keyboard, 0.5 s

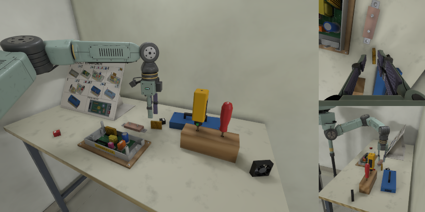R -42 292 551, 0 100 0, 21 1 98, 30. Base. Camera 1182, -1 43 90, 100 3 0

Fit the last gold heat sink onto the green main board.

> d12 f13 w4 q1
